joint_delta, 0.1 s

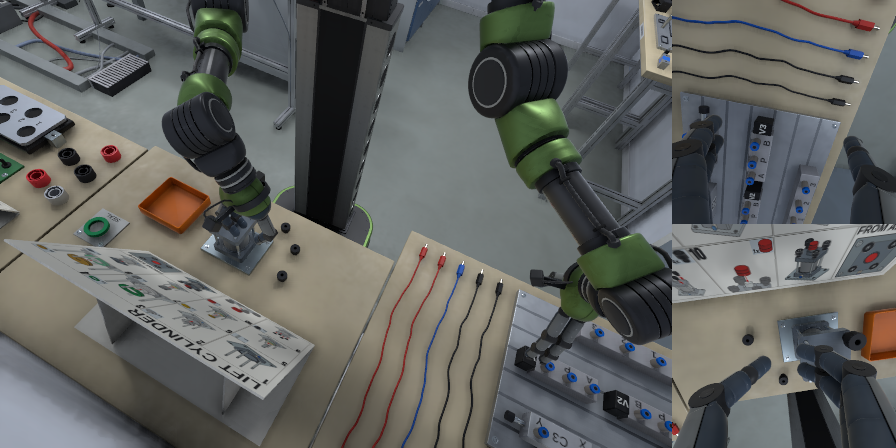R joints -26 11 84 31 -74 121, 500 36 141, 0 -6 -100, -15 -99 6, 27, tips 0 -23 146, 12 21 146, -12 22 146. L joints 41 32 51 -27 -113 -45, 442 594 140, 0 0 -100, -100 0 0, 126, tips 0 75 145, 12 -74 147, -12 -74 147. Torso joints 845. Base. Camera 807 267 726, -56 -12 -82, -35 93 10

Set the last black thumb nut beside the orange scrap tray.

R565463570511441477499t500500500i500500500m500500500 L500500500500501500500 B500500500
